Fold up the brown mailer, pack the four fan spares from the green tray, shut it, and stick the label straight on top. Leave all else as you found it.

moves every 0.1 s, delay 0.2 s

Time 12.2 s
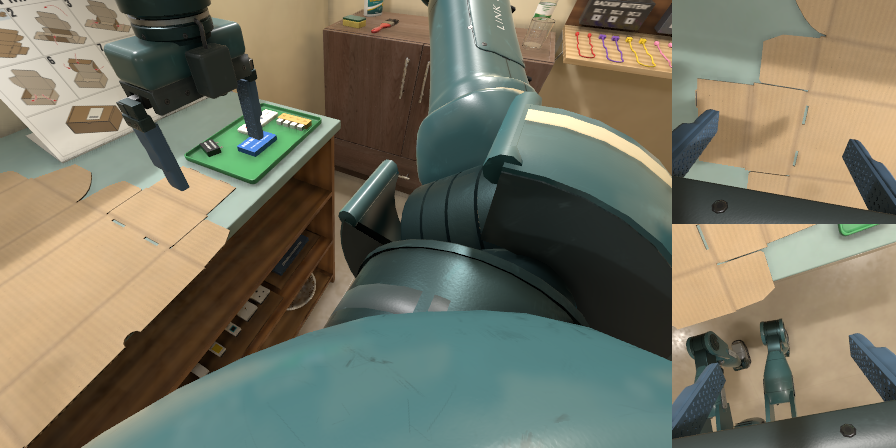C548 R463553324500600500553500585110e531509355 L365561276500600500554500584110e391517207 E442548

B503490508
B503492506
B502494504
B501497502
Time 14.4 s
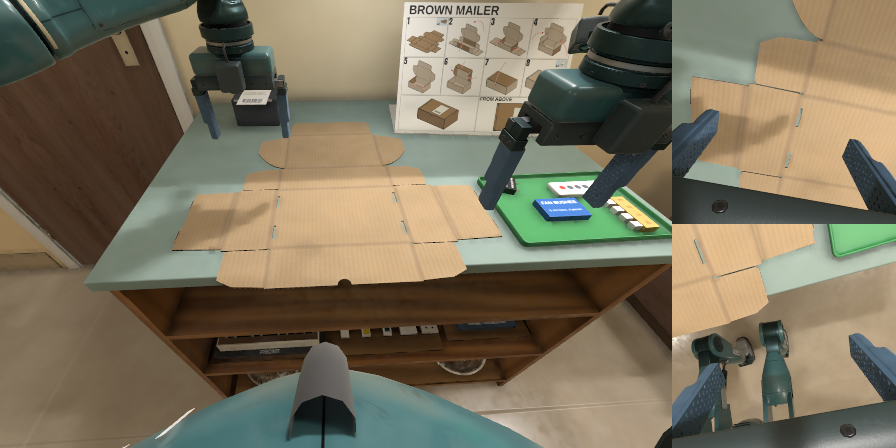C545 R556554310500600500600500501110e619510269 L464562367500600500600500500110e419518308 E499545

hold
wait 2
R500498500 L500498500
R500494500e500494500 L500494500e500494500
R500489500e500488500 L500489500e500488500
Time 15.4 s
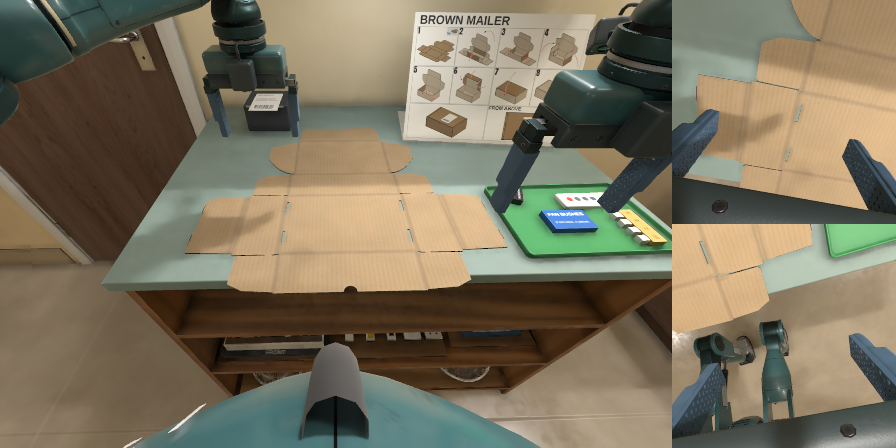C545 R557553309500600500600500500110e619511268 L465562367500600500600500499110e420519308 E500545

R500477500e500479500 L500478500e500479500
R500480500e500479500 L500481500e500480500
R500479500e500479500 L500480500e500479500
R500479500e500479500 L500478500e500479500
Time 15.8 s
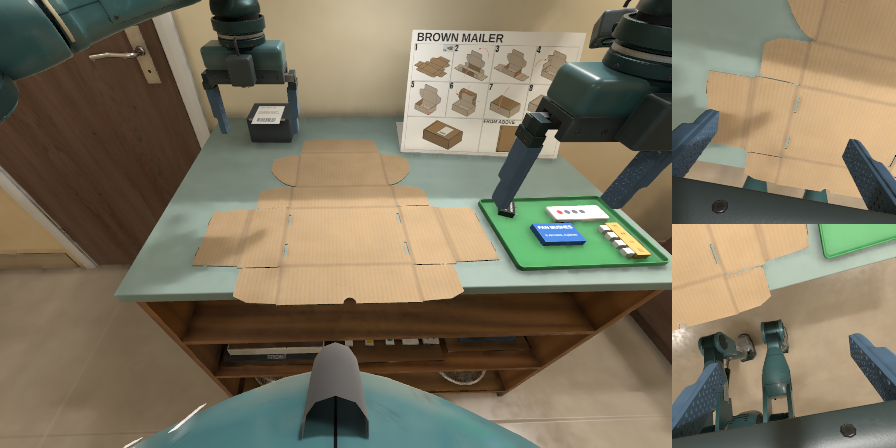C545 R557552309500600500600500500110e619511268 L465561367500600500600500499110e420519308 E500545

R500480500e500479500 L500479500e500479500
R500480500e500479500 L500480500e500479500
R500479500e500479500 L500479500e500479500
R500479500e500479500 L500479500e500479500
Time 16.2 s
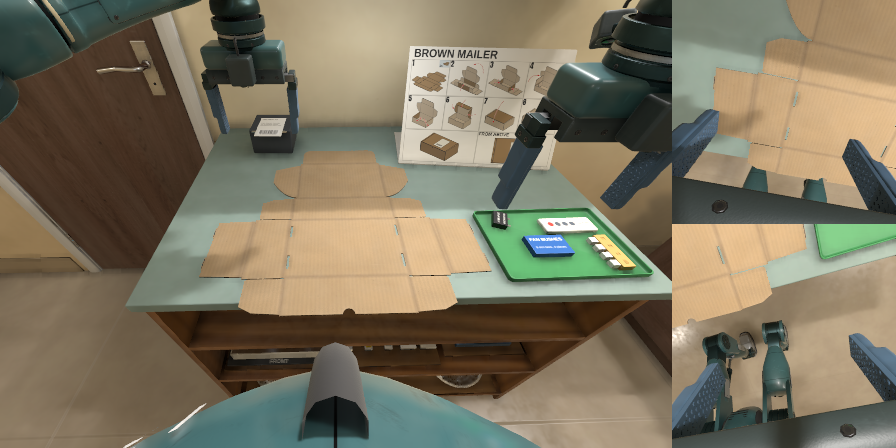C545 R557552309500600500600500500110e619509268 L465561367500600500600500499110e420517308 E500545

R500480500e500480500 L500480500e500480500
R500480500e500480500 L500481500e500480500
R500479500e500479500 L500480500e500479500
R500479500e500479500 L500479500e500479500
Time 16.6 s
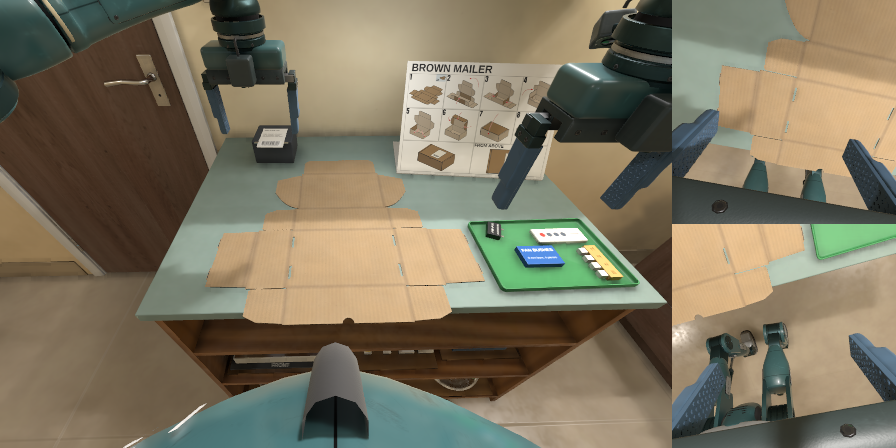C545 R557552309500600500600500500110e619509268 L465560367500600500600500499110e420517308 E500545

R500480500e500480500 L500480500e500480500
R500481500e500480500 L500481500e500481500
R500481500e500481500 L500481500e500481500
R500483500e500481501 L500482500e499481500
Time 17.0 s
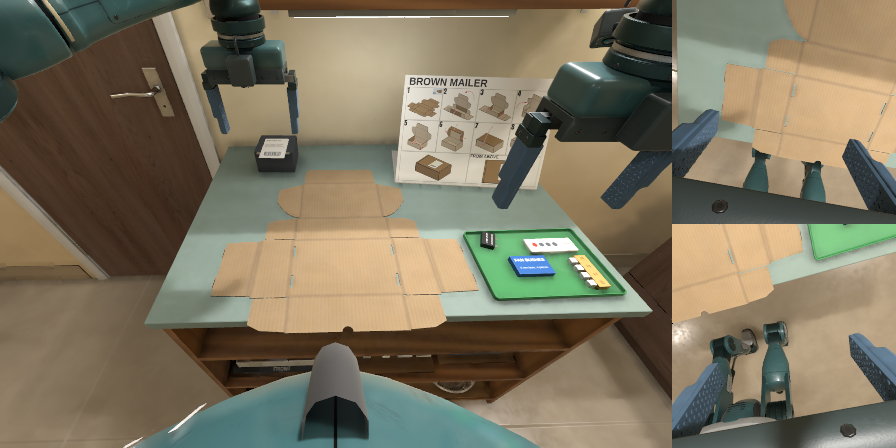C545 R557552309500600500600500500110e619510268 L465561367500600500600500499110e420518308 E500545

R500487500e501482501 L500486500e498482500
R500493500 L500494500
hold
hold
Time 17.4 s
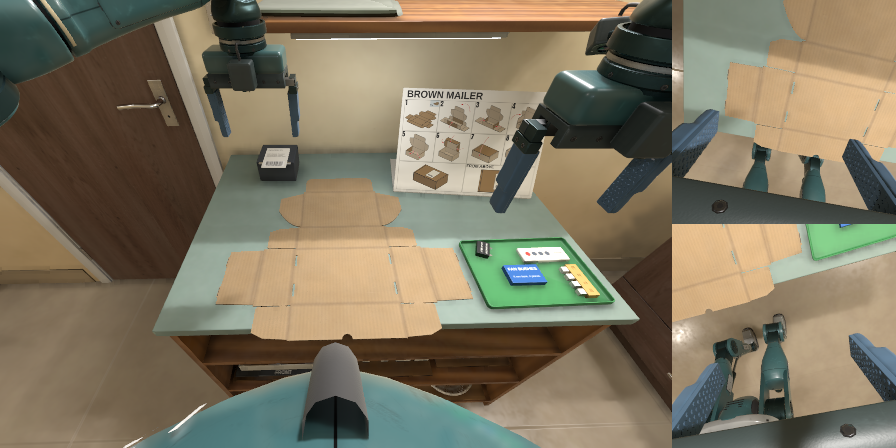C545 R557554309500600500600500500110e619510268 L465563367500600500600500499110e420518308 E500545

hold
hold
hold
hold
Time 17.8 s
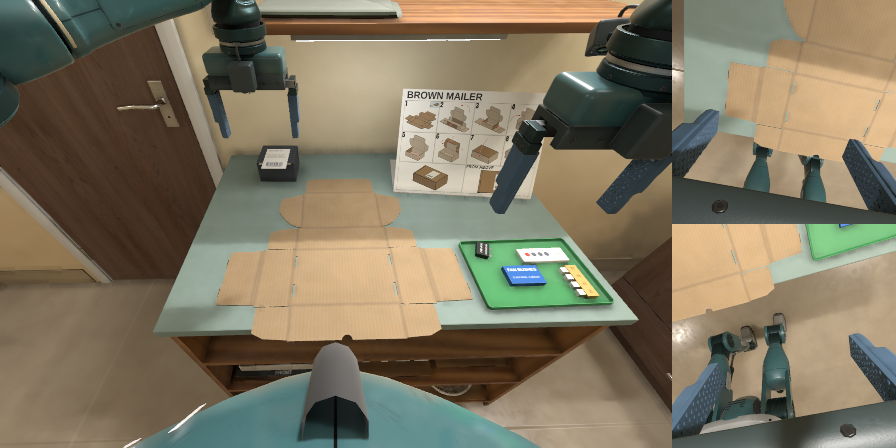C545 R557554309500600500600500500110e619510268 L465562367500600500600500499110e420518308 E500545

R498500499499501501500
R495501498498503503500
R492502497498505504500
R489502495497507506500
R486502493495508508500
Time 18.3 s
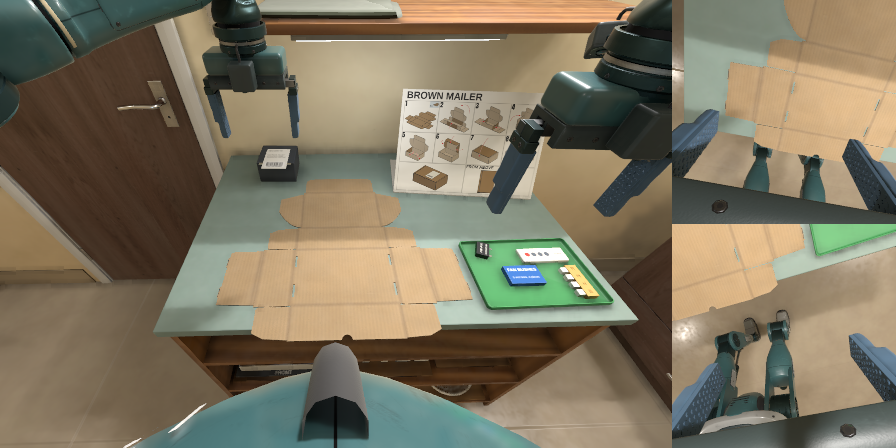C545 R556554309497600498600503497110e619510268 L465562367500600500600500499110e420518308 E500545

R483502491493510510500
R479501490491513511500
R476500488489515512500
R474498487486517513500
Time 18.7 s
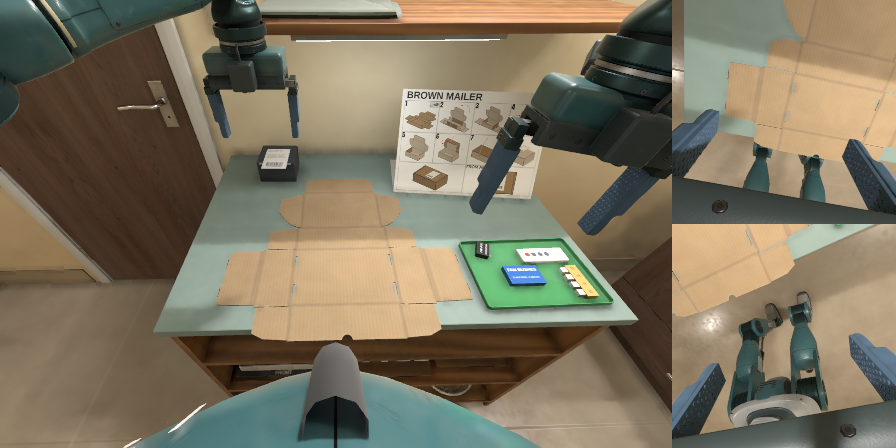C545 R548555305482598490597516479110e620512268 L465562367500600500600500499110e420518308 E500545

R473495487484519514500e502510504
R470492486481522514500e503512504
R469488486478524514500
R468484487474525514500
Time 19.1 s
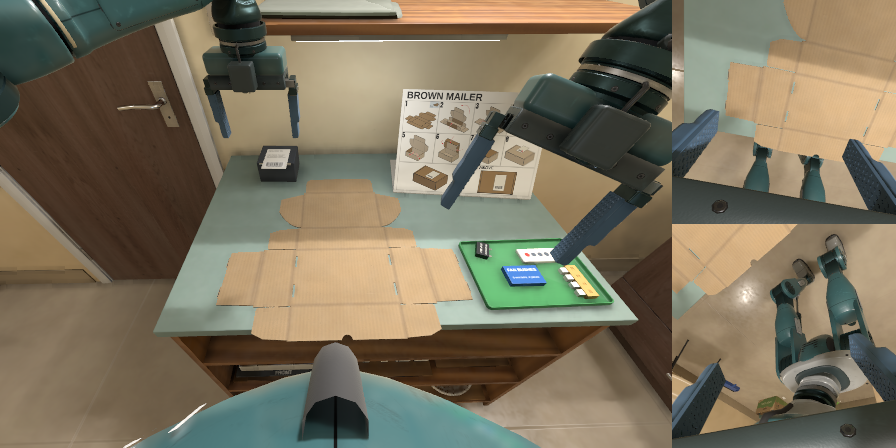C545 R538554300462590478585525453110e620515269 L465562367500600500600500499110e420518308 E500545

R469479489471525514500
R470475492467526514500e503513502
R472471495462527513500e503514502
R475468500458526512500e503515502
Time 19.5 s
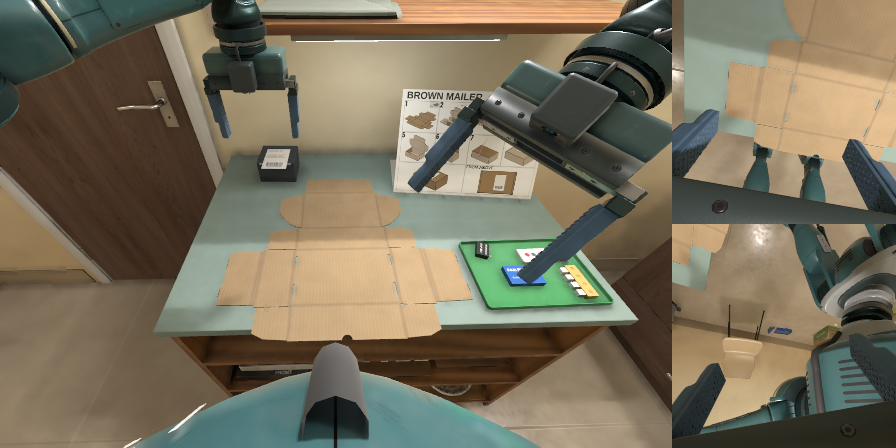C545 R524546295435568466556513418110e621518270 L465562367500600500600500499110e420518308 E500545

R478465505454525511500e503514501
R481463511450524510500e503514501
R486462517447523510500e502513500
R491463524443521510500e504514498
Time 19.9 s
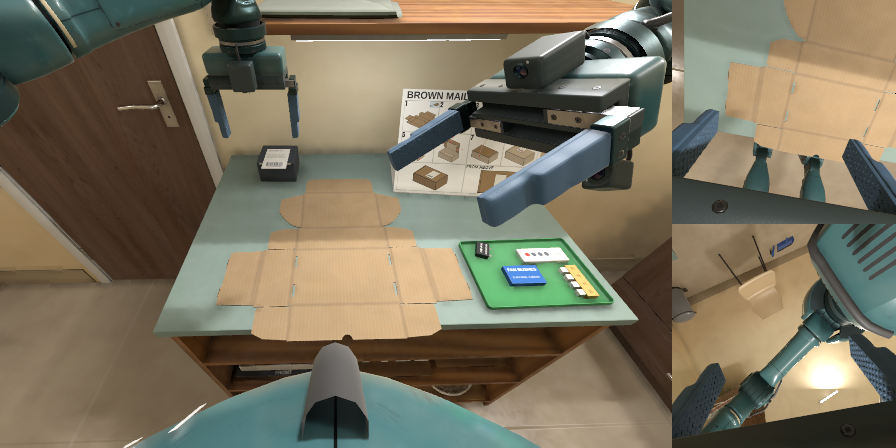C545 R514532296412532464523462411110e622524271 L465562367500600500600500499110e420518308 E500545

R496466530440518510500e504515498
R501471537437515511500e504516498
R506478543435513512500e502513498
R510486549433511513500e503513497
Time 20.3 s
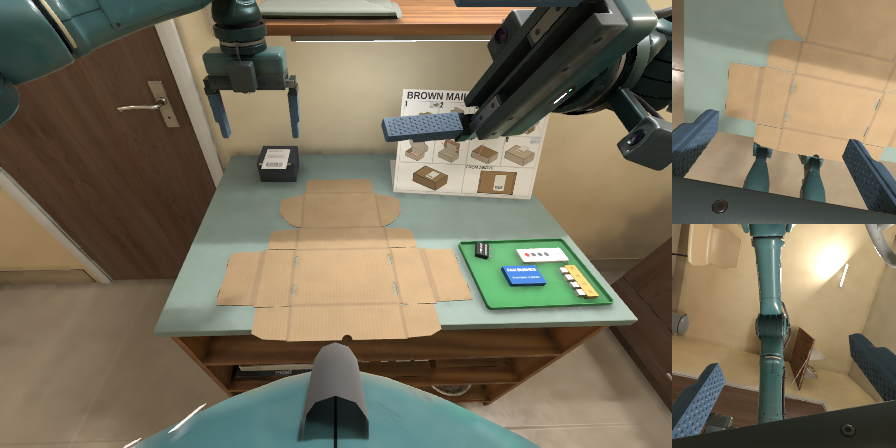C545 R511518307402493482513407465110e623530271 L465562367500600500600500499110e420518308 E500545

R513496553431510514500e503514497
R515508557430510516500e502514498
R517524560428511517500e501513499
R516542559428512516500e500511501 L500500500
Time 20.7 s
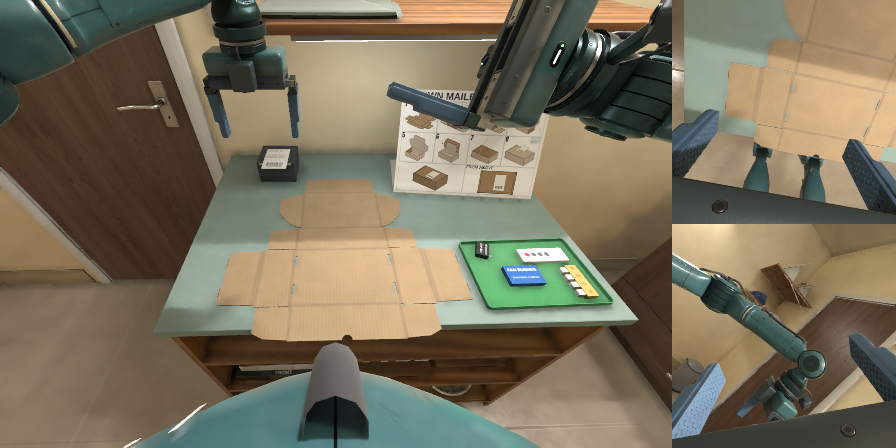C545 R515514328406472518533422553110e624535270 L465562367500600500600500499110e420518308 E500545

R514557552433514513500e500511504
R510566539442515506500e498509506
R507572527450514500500e496508508
R507572518458514495500e493508511
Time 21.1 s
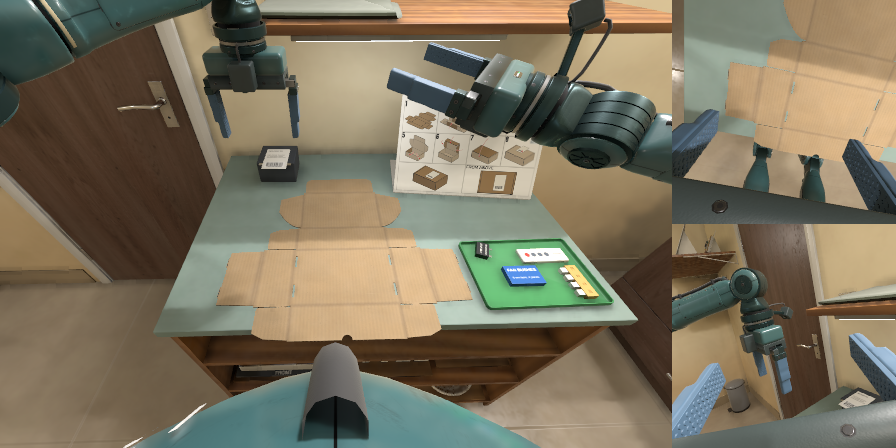C545 R522533351418492557556508582110e624540271 L465562367500600500600500499110e420518308 E500545

R507572508463513490500e494507511
R508568499468511487500e492506512
R509563492472509485500
R511559486473508484500
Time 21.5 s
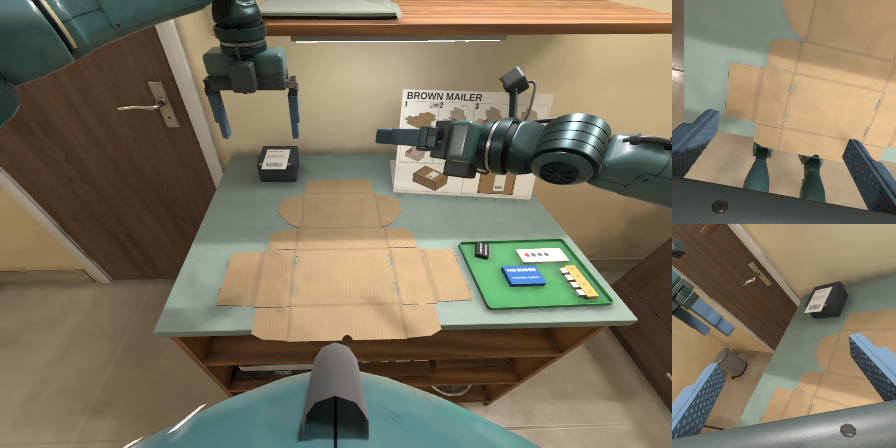C545 R525563356432536564573544552110e622543275 L465562367500600500600500499110e420518308 E500545

R513555481475507483500
R515549478477506483500e492505511
R516542477479506484500e491506511
R517537475480506484500e492506510
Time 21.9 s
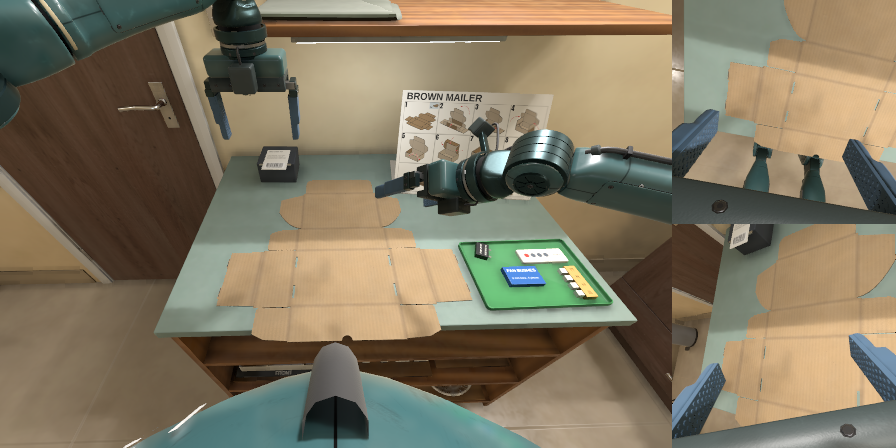C545 R530588350451572550587541527110e619545279 L465563367500600500600500499110e420518308 E500545

R517531474481505485500
R517526474483503486500
R516521476485503486500
R515517477486502487500e494504507
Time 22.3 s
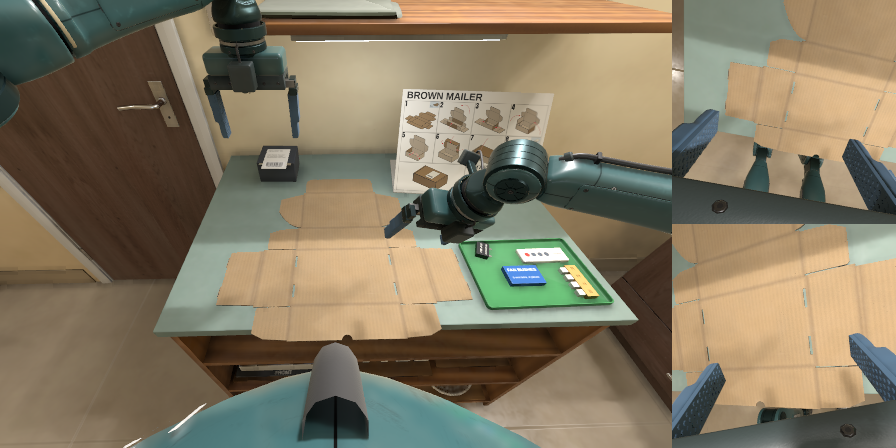C545 R537602339473592529596525510110e616547283 L465562367500600500600500499110e420518308 E500545

R514513479488502488500e493505507
R512510482490502490500e495505505
R511508484491501491500
R510506486492501492500
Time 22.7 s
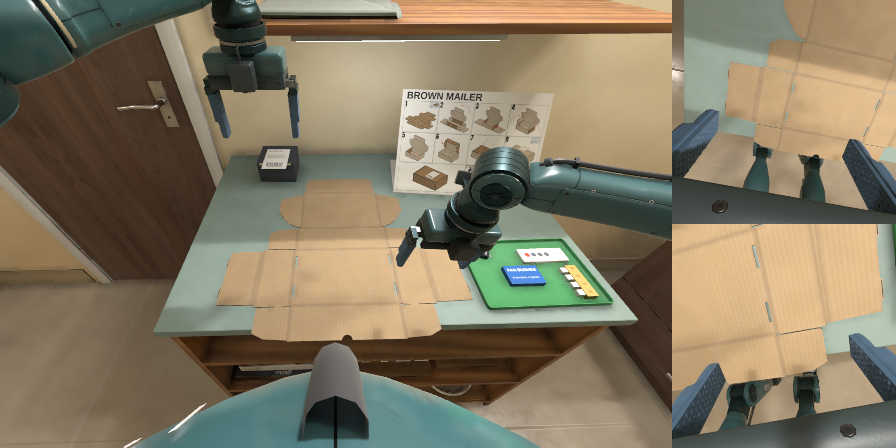C545 R544609328493599510600507503110e614548286 L465562367500600500600500499110e420518308 E500545

R508503490494501494500
R506502492496501496500
R504501495498500497500
hold
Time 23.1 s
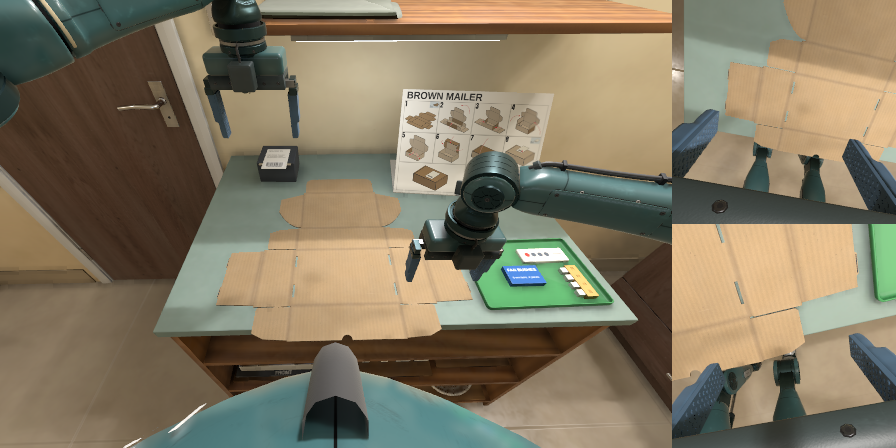C545 R547611324502600501600498501110e612549288 L465562367500600500600500499110e420518308 E500545

R500500499
hold
hold
hold
R500503500499500500486 L499507495500500500491
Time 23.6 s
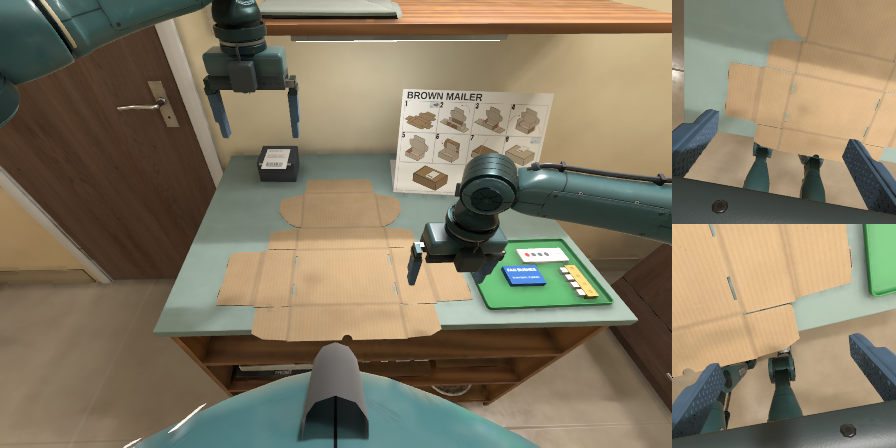C545 R548611323503600501600497502110e612549288 L465562367500600500600500499110e420518308 E500545

R500507500499500500472 L498516489500500500483
R500512499 L497528480
R501515498500500500470 L496538473500500501486
R501518498 L496545469
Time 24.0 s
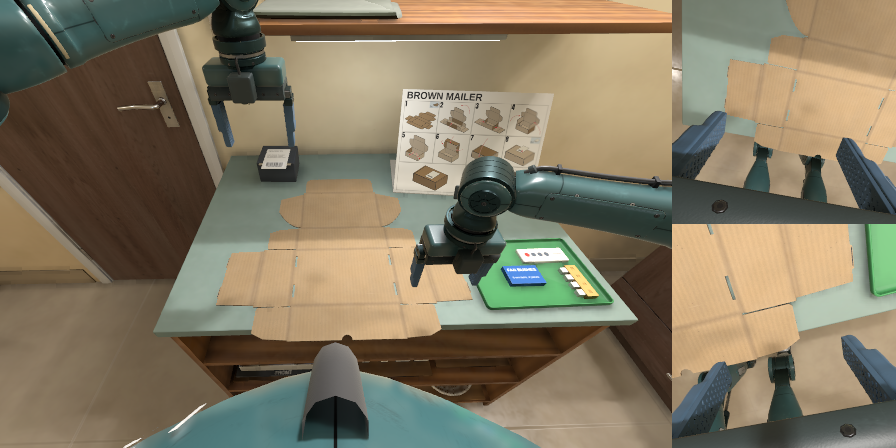C545 R548613323503600500600497502094e612549288 L465567364500600500600500499094e417519308 E500545

R501519498500501500475 L496547467500500501491e476515492
R501519498 L496548466e477515491
R501519498 L495547466500499500491e480517492
R501518498 L495548466e482519492
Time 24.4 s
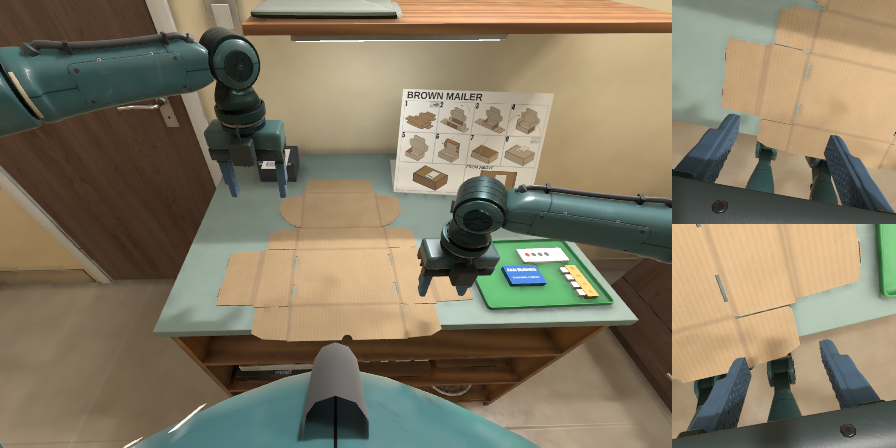C545 R548622322503600499600497501055e612553287 L463588348498600500600502499076e403528304 E500545

R501517499 L495548466500500501491e487519494
R501515500 L496548466e488519494
R500514500 L496547467500500501497
R500513499 L496547469
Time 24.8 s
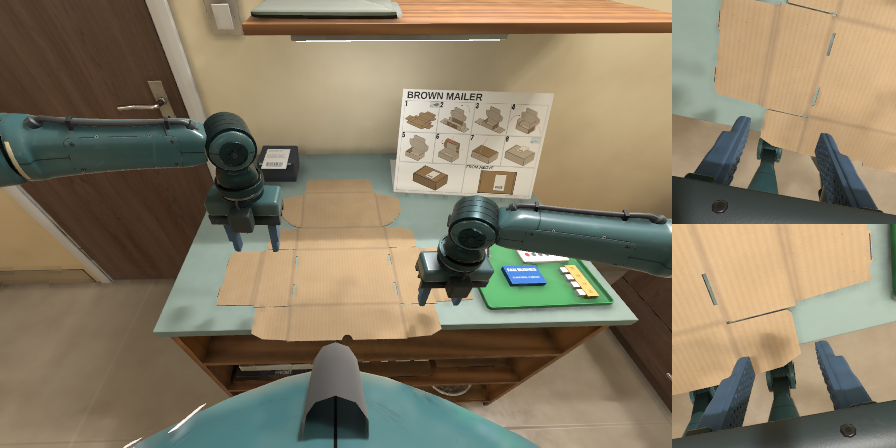C545 R549628321503600499600497501055e612556287 L461606335497600500600503500058e398534301 E500545

R500512500 L496546472
R500512500 L497543480
R500511500 L498537489
R500508500 L500527496e504510502
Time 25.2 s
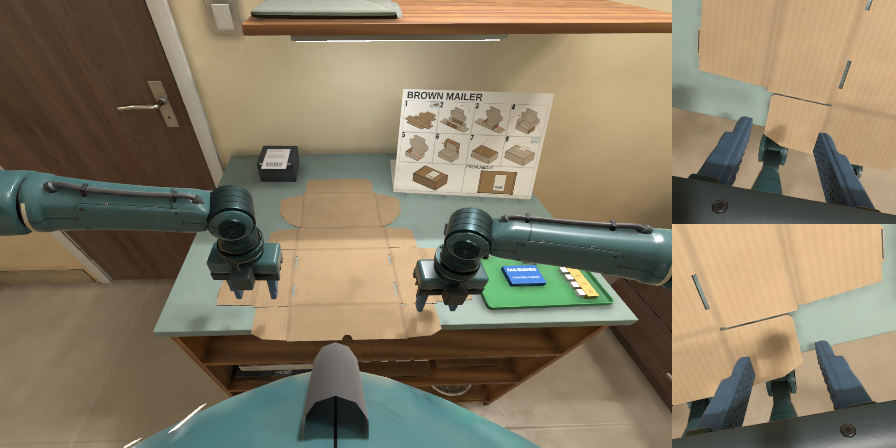C545 R549634321503600499600497501055e611558287 L459626323496600500600504500055e395543300 E500545

R500506500 L500517498
L500507500
L500502500
hold
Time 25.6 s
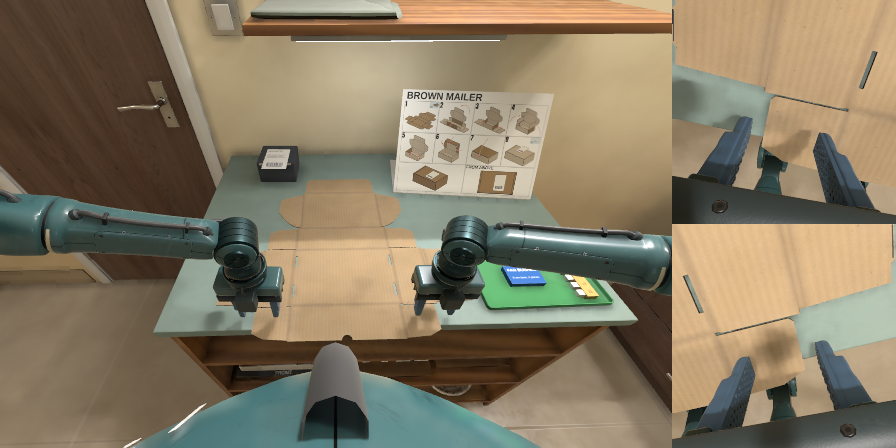C545 R549637321503600499600497501055e610560287 L459637321497600500600503500055e396549300 E500545

hold
R500503500 L500503500
R501507500 L499506499
R501511499 L498511498
R501512499 L498513499500499500500
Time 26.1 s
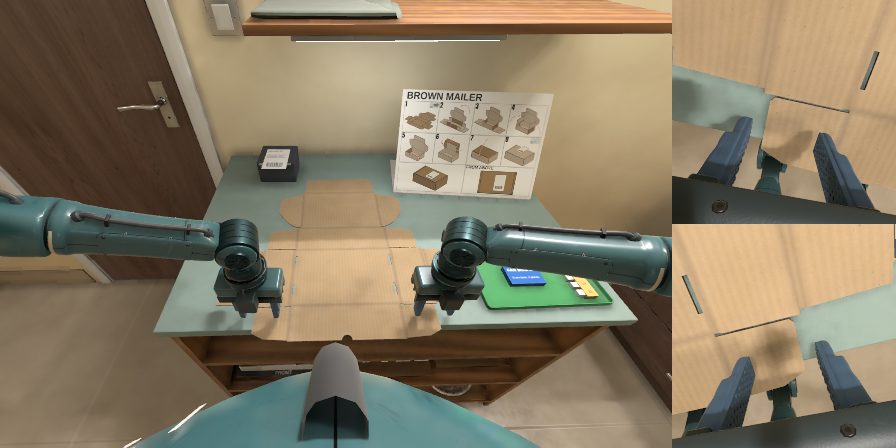C545 R549638321503600500600497501055e610560287 L459638321497600500600503500055e396549300 E500545

R501511499 L499512499
R501509499 L499508499
L499504499
L499503499
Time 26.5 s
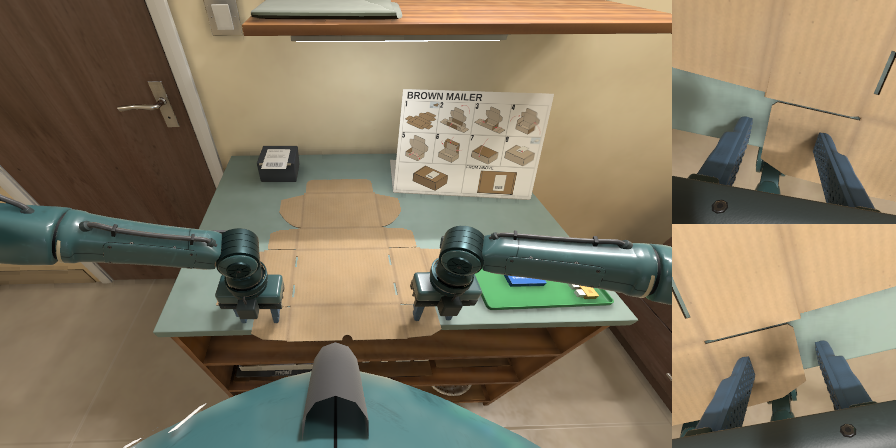C545 R549642321503600500600497501055e610562287 L458642320497600500600503501055e397552300 E500545

hold
hold
R499503501500500504500 L500502500500500495500
R498502502500500509500 L501501500500500490500
R495502502500500508500 L505500500500500492500
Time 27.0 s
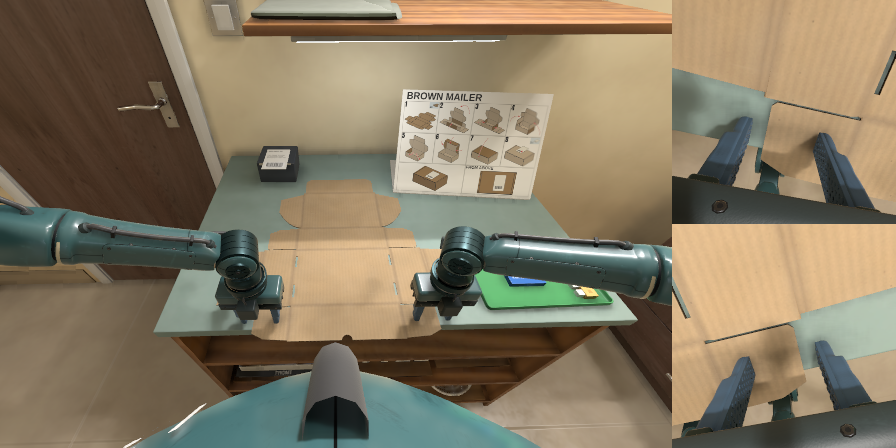C545 R549642321502600500600498501054e610562286 L458642320498600501600502501055e395553299 E500545

R492502500 L508500500
R489503500 L509501500
R487503500 L507501501
R489502500 L504500501
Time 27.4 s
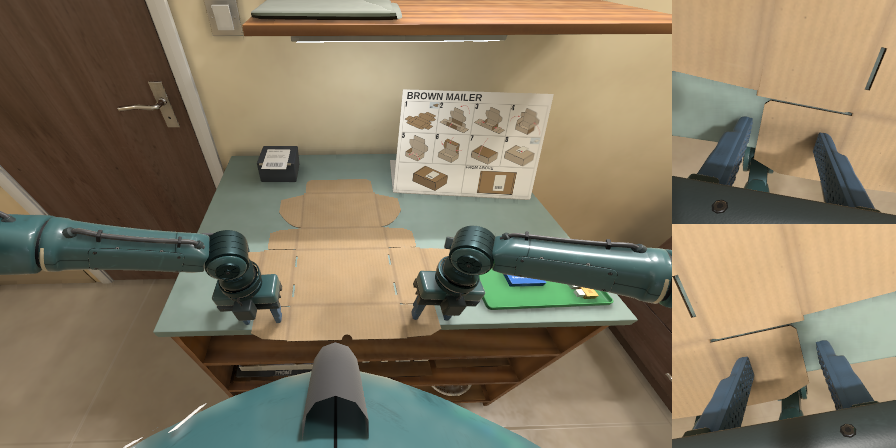C545 R548642321494600499600506501057e612562285 L460642320507600501600493501055e393553297 E500545

R493501500
hold
hold
R495500499 L502498500
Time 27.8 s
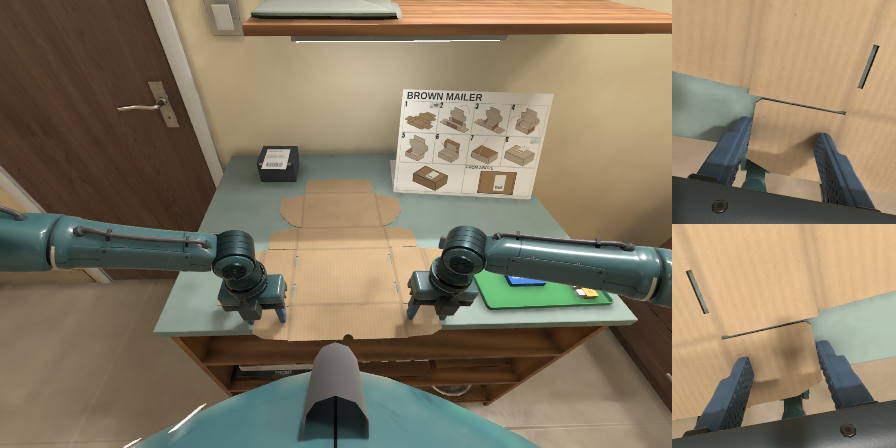C545 R546643321495600499600505501057e610563286 L462642320506600500600494501056e395554298 E500545

R495499499500499502500 L501497500
R492497498 L499496499
R487494496 L496494497
R483493494 L492493495
R480492493 L491492494
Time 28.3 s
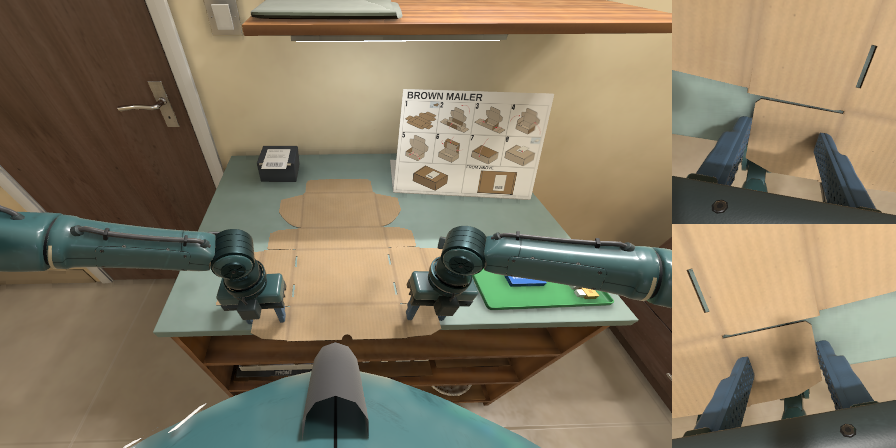C545 R545642321495600499600505502057e610563286 L461642320506600501600494501057e394553298 E500545

R482489494500500501500 L496490495500500500500
R484485497500500500500 L503486497500500501500
R485484499500500499500e491493511 L510484499499500501500e506490508
R485484499500500499500 L513484500499501501500
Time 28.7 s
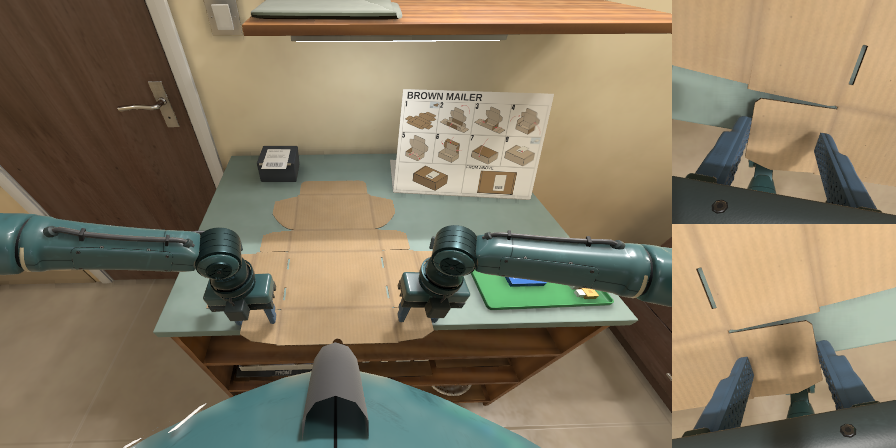C545 R540639318495600499600505501057e608563288 L457638318505600501600495501058e391551295 E500545

R488487499500500502507 L510488500500501499500
R495494499500500506500 L503494500500500495500
R506502499500500511500 L493502500500500490500
R514509500500500514500 L484509500500500486500
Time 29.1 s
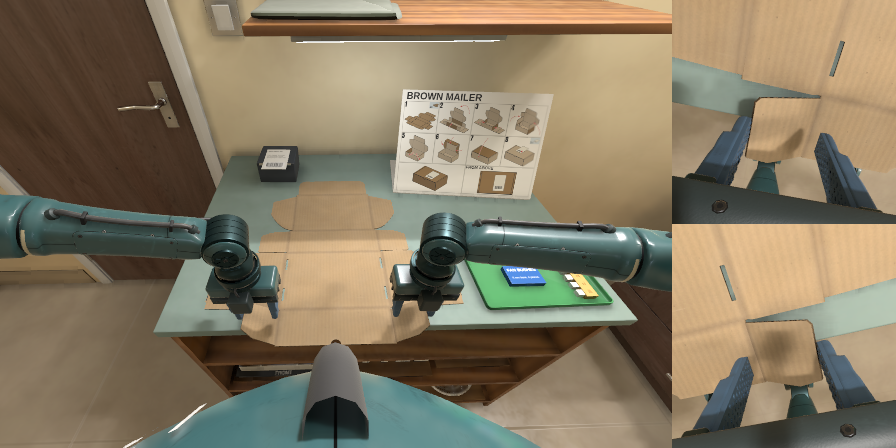C545 R536632319499600500600501501057e605560292 L459632318501600500600499501057e393547298 E500545

R516515500500500516500 L483515499500500484500
R513517501500500517500 L487518500501500483500
R504512501500500515500 L497513501501500484500
R495505501500500513500 L506506501501500486500
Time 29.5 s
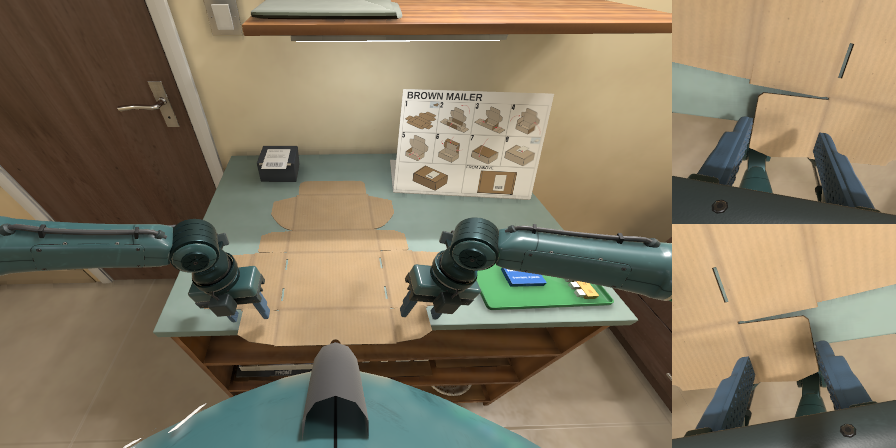C545 R541636318481598499598519501055e614561282 L455635318519598500598481501055e383550288 E500545

R487495500500500511500 L514495501500500489500
R482486500500500509500 L518485500500500491500
R477480499500500508500 L522479500500500492500
R470478499500500507500 L529478499500500493500e506495509
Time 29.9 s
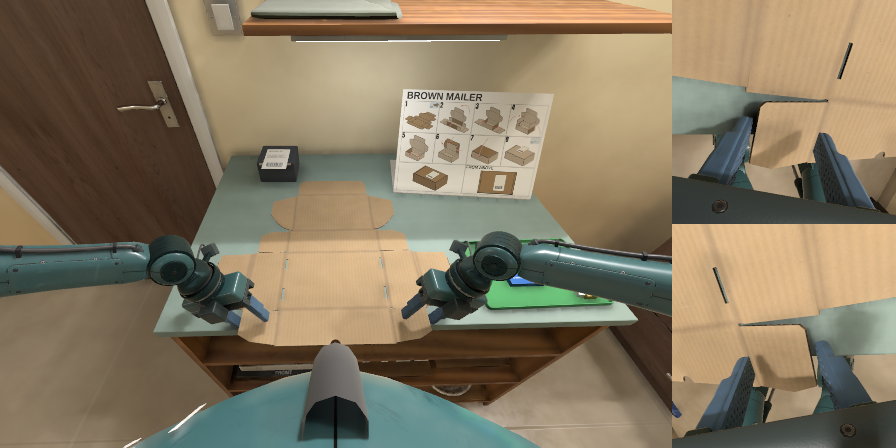C545 R539638318462592499592538501055e618562276 L456638318538592501592462501056e379553282 E500545

R466483499 L533483500
R464489499500500502500 L535489500500501499500
R463498499e480507522 L537500500
R466507500e478509521 L535509501500500499500
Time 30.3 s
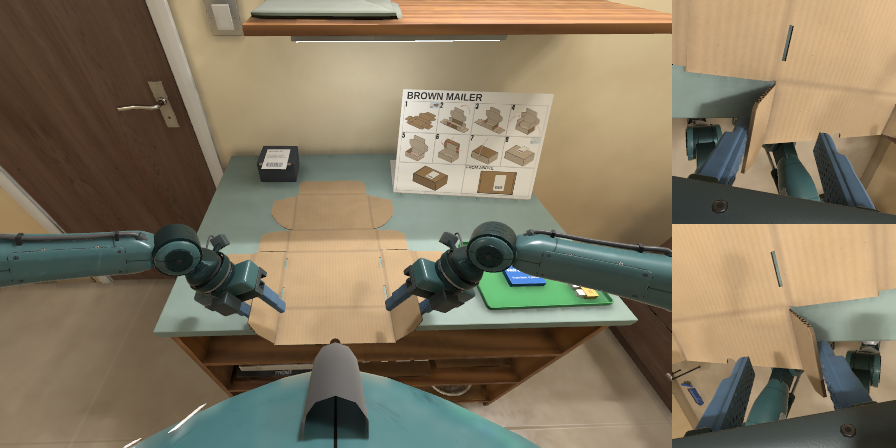C545 R529630318454589499589546501055e615563279 L467629318546589501589454501056e381551285 E500545

R472516500 L528516501
R479520499 L521519501
R486518499 L514518500
R493511500 L507511500
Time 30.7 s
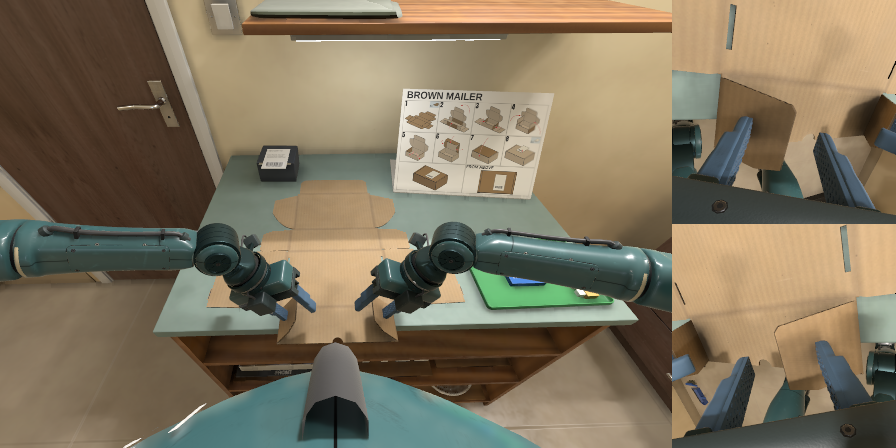C545 R514632318453588499588547501055e607566288 L481631318547588500588453501055e390555294 E500545

R500499500500500500500 L500499500
R506487500 L494487500500500500500
R513474501500500497500 L487473500500500503500e489480496
R518465501500500493500 L482465500500500507500e489472497
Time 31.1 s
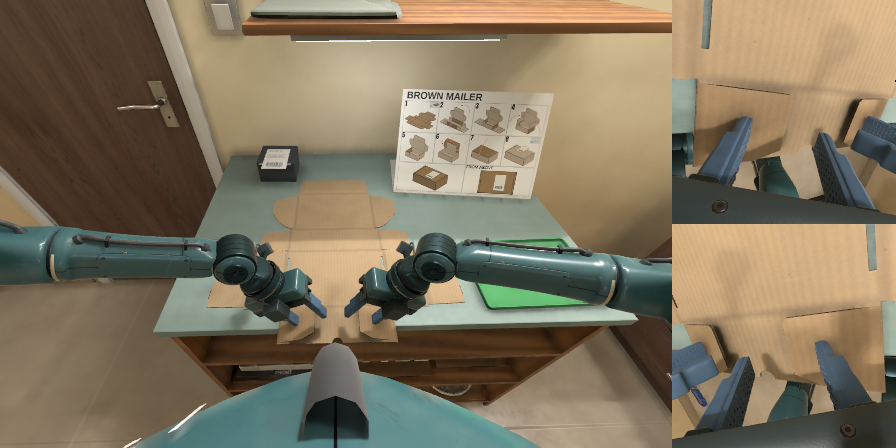C545 R511636318453588499588547501055e604569289 L485636318547588500588453501055e393558296 E500545

R525465505500500489500 L474465503500500511500
R532471509500500486500 L467471507500500514500
R541483516500500486500 L459483513500500515500
R547494521500500487500 L453494519499500514500
